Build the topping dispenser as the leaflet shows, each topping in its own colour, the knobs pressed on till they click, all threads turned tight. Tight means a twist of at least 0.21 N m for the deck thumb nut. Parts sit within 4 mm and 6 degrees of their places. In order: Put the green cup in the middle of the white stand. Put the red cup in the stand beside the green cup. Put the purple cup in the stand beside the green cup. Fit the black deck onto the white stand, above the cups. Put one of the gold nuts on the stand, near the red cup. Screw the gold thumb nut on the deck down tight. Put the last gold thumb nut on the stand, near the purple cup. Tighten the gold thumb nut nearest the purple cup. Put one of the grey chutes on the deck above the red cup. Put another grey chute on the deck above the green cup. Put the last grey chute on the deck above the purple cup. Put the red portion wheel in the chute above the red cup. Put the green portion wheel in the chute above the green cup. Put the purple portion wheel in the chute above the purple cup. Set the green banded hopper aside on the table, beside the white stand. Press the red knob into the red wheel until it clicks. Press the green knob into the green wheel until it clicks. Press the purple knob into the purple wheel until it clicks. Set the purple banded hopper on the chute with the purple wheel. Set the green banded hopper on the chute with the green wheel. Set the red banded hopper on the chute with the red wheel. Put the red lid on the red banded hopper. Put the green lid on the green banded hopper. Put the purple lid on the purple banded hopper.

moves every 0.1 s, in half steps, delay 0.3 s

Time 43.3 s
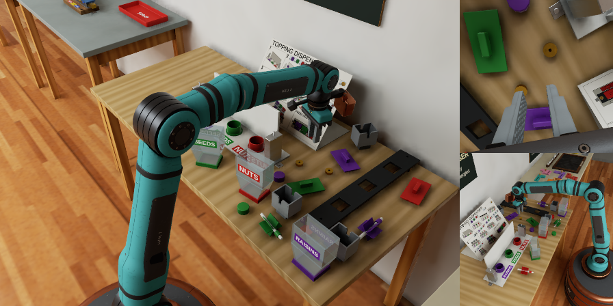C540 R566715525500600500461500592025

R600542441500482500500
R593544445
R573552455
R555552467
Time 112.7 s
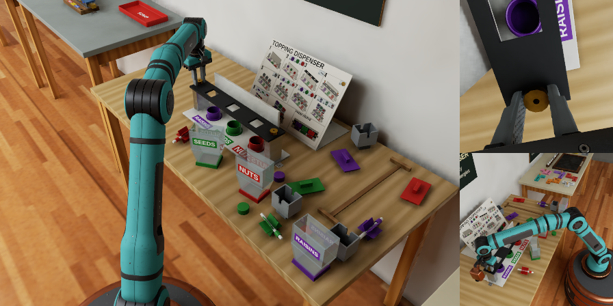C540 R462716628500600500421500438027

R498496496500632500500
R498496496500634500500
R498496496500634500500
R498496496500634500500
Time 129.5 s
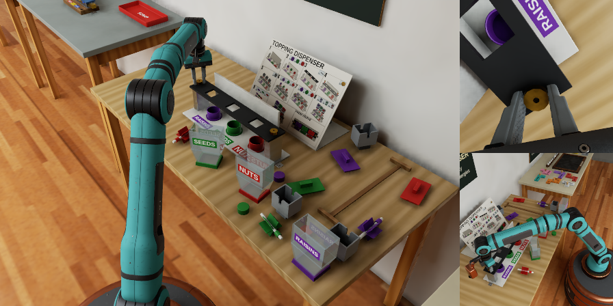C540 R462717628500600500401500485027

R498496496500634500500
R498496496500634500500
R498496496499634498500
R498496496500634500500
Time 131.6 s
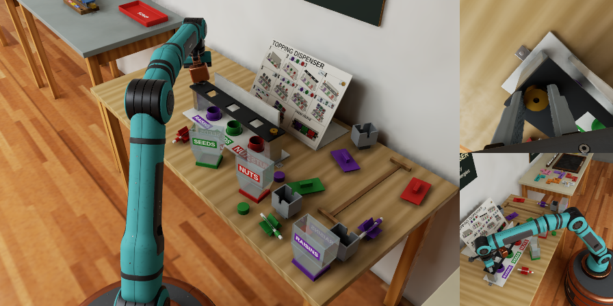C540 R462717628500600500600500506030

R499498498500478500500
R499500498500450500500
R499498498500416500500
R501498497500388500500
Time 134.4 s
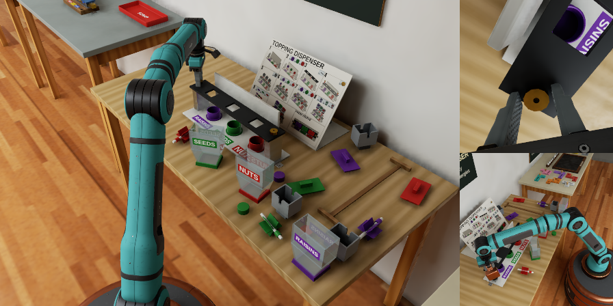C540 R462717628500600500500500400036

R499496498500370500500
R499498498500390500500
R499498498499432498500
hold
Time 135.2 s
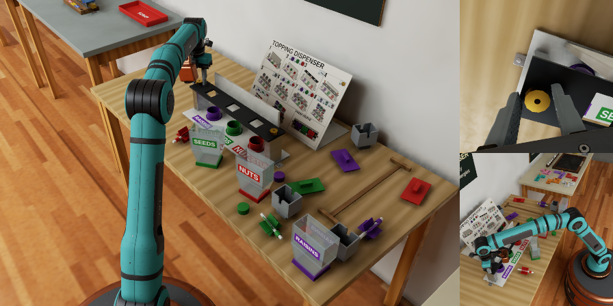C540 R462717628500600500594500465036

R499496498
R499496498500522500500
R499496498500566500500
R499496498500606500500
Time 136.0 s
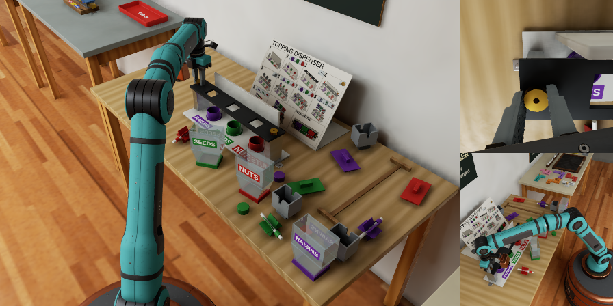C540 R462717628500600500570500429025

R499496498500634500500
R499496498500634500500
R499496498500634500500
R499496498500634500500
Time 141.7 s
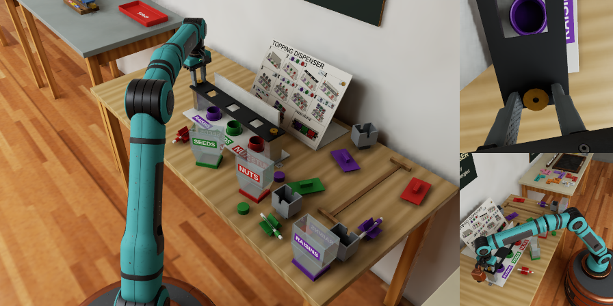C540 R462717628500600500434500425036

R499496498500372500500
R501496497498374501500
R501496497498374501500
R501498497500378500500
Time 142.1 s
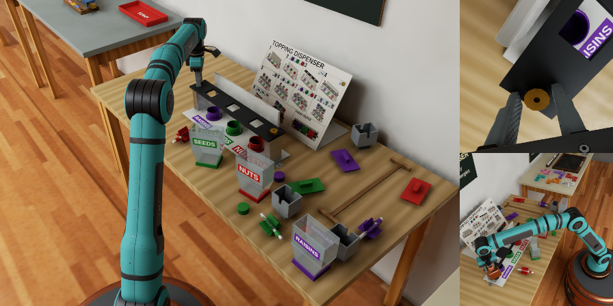C540 R462717628500600500508500400036

R498498496500412500500
R498496496
R499496498500488500500
R499496498500498500464
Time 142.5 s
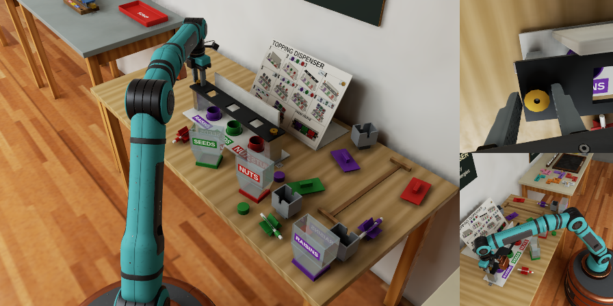C540 R462717628500600500576500435036

R499496498500500500500
hold
hold
R498496496500506500500
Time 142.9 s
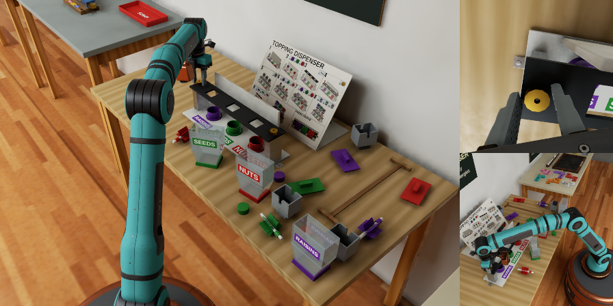C540 R462717628500600500587500451028

R498496496500538500500
R498496496500576500500
R498496496500606500500
R499496498500616500500
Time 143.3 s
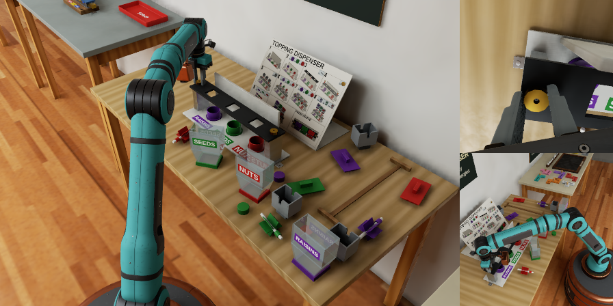C540 R462717628500600500586500450027

R499496498500618500500
R499496498502618499500
R497496499502618499500
R497496499502618499500
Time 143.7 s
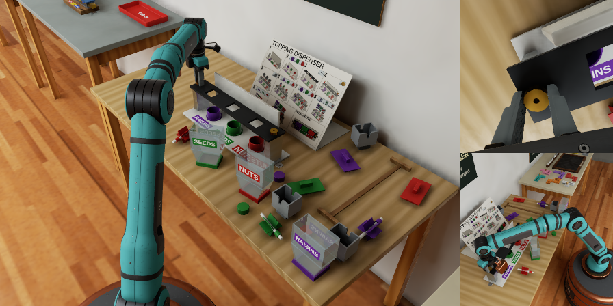C540 R462717628500600499540499408027

R499496498501618502500
R499496498502618499500
R499496498502618499500
R499496498502618499500
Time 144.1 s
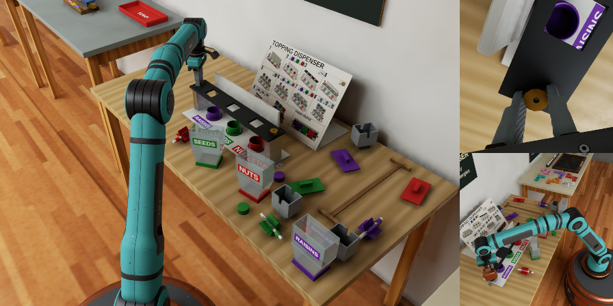C540 R462717628500600499469499405025

R499496498502618499500
R499496498502612499500
R499496498502580499500
R499496498502542499500
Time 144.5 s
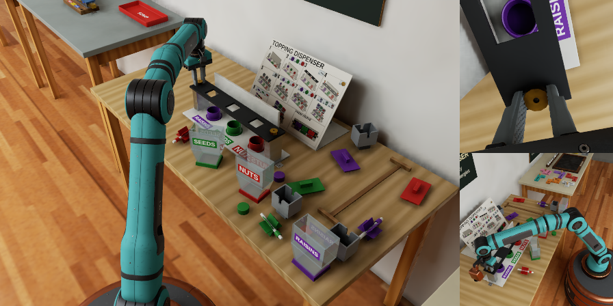C540 R462717628500600499413499451025

hold
hold
hold
R499496498500528500500
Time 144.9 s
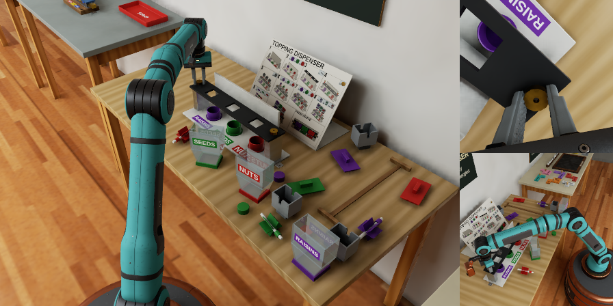C540 R462717628500600500400500494025

R499496498500556500500
R499496498500578500500
R499496498500582500500
R499496498499584498500
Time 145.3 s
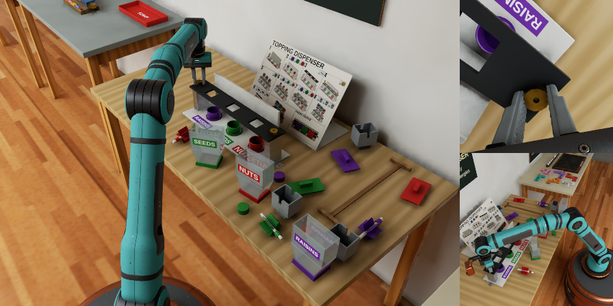C540 R462717628500600500400500503025

R499496498499584498500
R499496498499584498500
R499496498499584498500
R499496498499584498500
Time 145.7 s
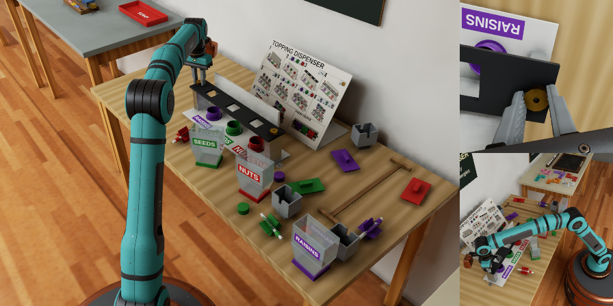C540 R462717628499600500414500552025

R499496498499584498500
R499496498499584498500
R499496498500584500500
R497496499500584500500
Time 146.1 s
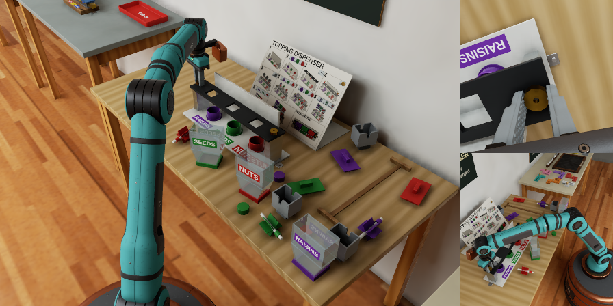C540 R462717628500600500452500588025

R497496499500582500500
R499496498500500500500
hold
hold
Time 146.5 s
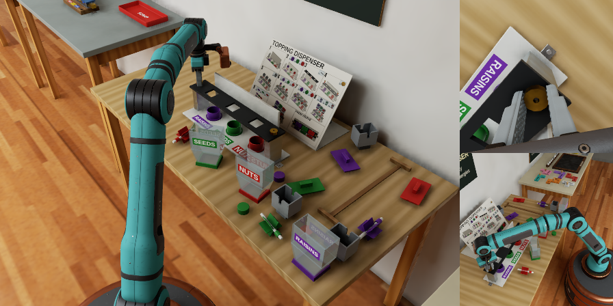C540 R462717628500600500501500600025

R501496497
hold
hold
R501496497500500500500
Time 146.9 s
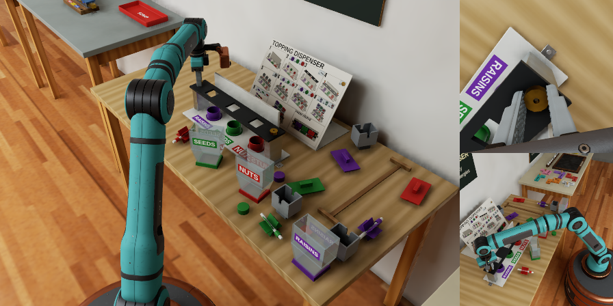C540 R462717628500600500496500600025

R501496497500502500500
R501496497502506499500
R499496498502508499500
R499496498500510500500
R499496498500510500500
R501496497500510500500
hold
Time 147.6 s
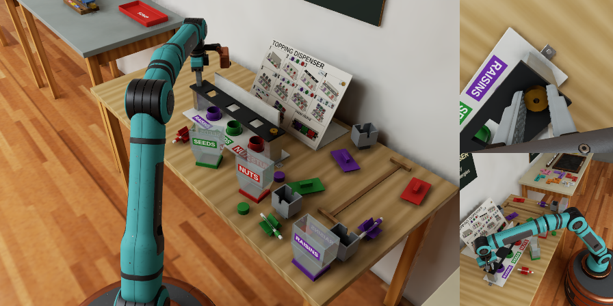C540 R462717628500600500497500600025

hold
R501496497500504500512
hold
hold
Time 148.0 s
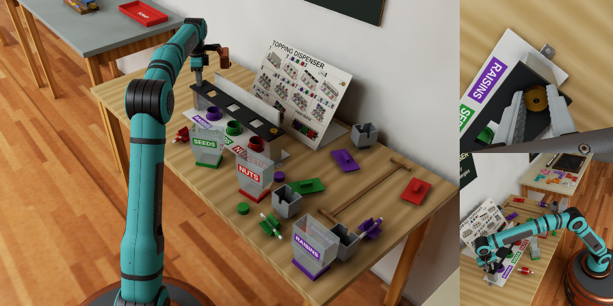C540 R462717628500600500501500600025

hold
hold
hold
R499482498
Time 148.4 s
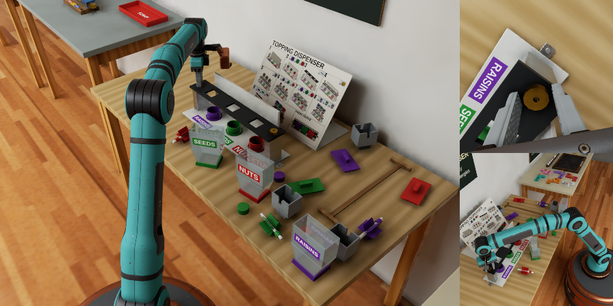C540 R462717628500600500503500600037

R500464496
R503442489
R510432476500498500500
R522432449500496500500
R536438421502492499540
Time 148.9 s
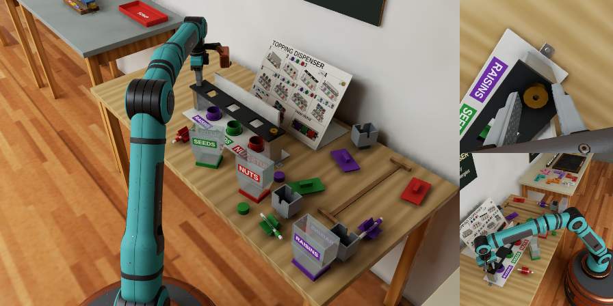C540 R462715628500600500503500600037

R548450396502490499540
R556462385500486500540
R558474381500484500526
R562480379500482500500
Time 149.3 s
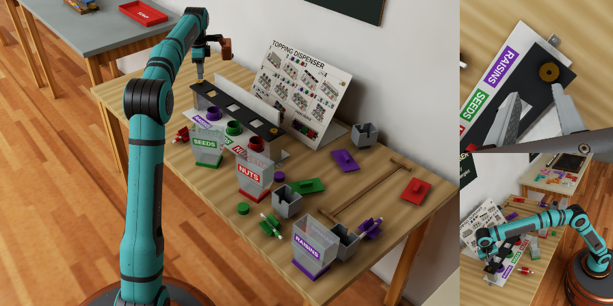C540 R465704621500600500501500600043

R560484376500480500500
R560488376500480500500
R561490378500482500500
R561492378499482498500
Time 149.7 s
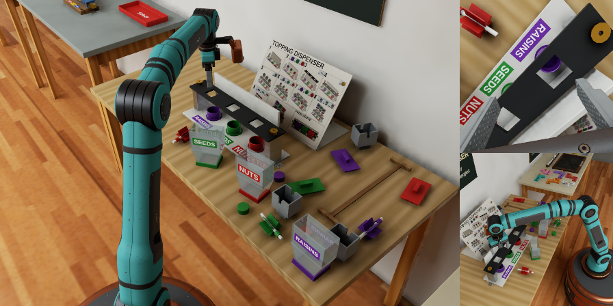C540 R474699603500600500493499600091

R562496377499482498500
R561498378499482498500
R562500379500482500500
R562500379500482500500
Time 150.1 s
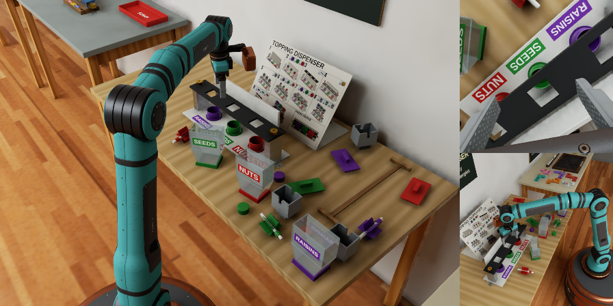C540 R487697578499600501480499598091

R562502379499482498500
R561504378499480498500
R561504378499480498500
R561504378500482500500
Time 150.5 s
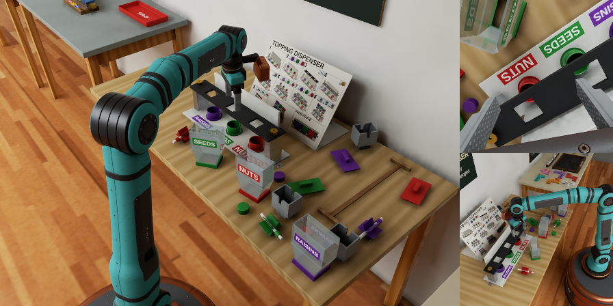C540 R498698557499600501468499595091

R560504376500482500500
R558506377499482498500
R557506375499482498500
R558506377499482498500
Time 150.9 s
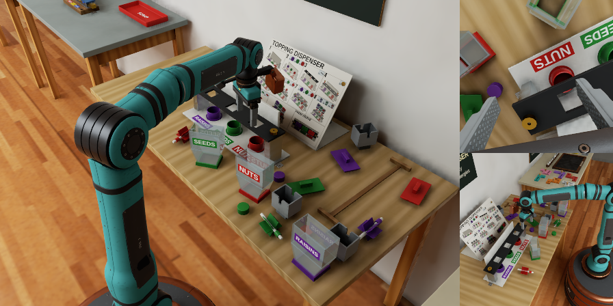C540 R509699535499600501457499590091

R557508375499482498500
R555510376499482498500
R553516377499486498500
R553524380499490498500
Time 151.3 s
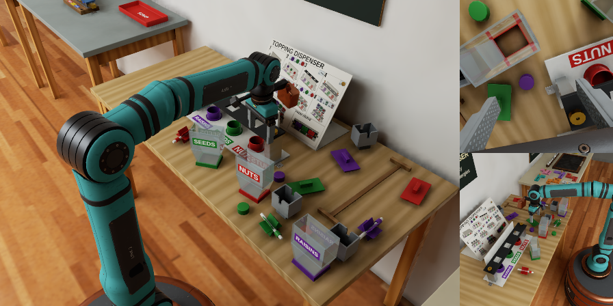C540 R520700513499600501447499585091

R549540386
R544554401
R532566425
R520570453
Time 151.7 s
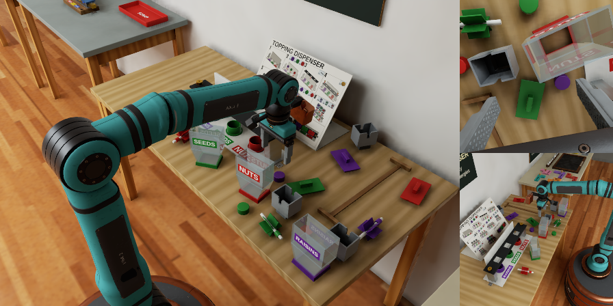C540 R529703494500600501440499580091

R510562476
R502548492
R499526498500500500500
hold
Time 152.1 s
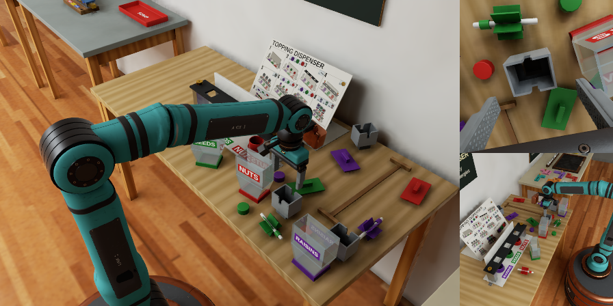C540 R536715477500600501439499579091

hold
hold
hold
hold
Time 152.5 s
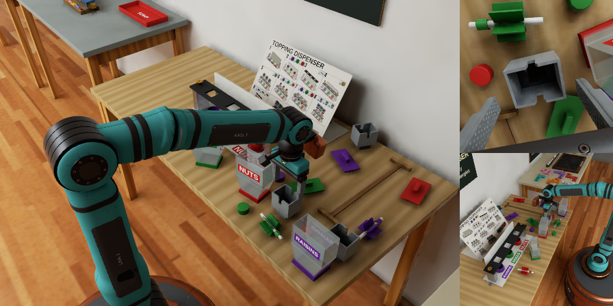C540 R537721476500600501439499579091

R500500500
hold
R498500501
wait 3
R499506498
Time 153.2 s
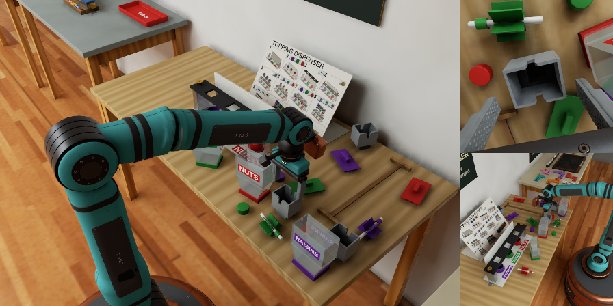C540 R537722476500600501439499579091

R499516498
R498532496
R498544496
R498548496497498499500
R499542498
